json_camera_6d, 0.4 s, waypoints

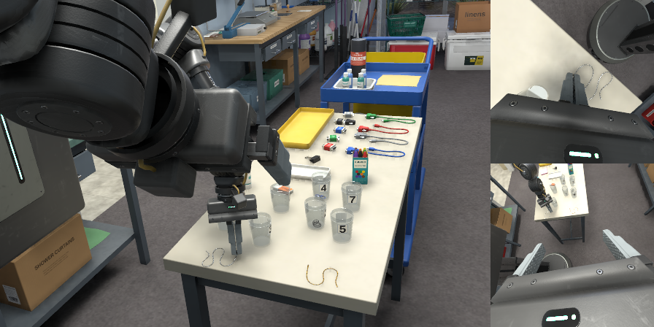R -25 5 427, 29 29 91, 95 3 -31, 110. L -20 198 1088, 9 98 17, -100 10 -1, 2. Camera 655, -8 -91 -42
{"right": {"position": [-0.025, 0.005, 0.427], "rotation": [0.116, -0.956, 0.271, 0.950, 0.027, -0.311], "gripper": 0.110}, "left": {"position": [-0.020, 0.198, 1.088], "rotation": [0.027, 0.165, -0.986, -0.995, 0.097, -0.011], "gripper": 0.002}}

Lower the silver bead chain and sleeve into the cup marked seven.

{"right": {"position": [-0.026, 0.005, 0.427], "rotation": [0.115, -0.956, 0.271, 0.950, 0.026, -0.311], "gripper": 0.110}, "left": {"position": [-0.034, 0.048, 1.021], "rotation": [0.107, -0.033, -0.994, -0.985, 0.135, -0.110], "gripper": 0.000}}
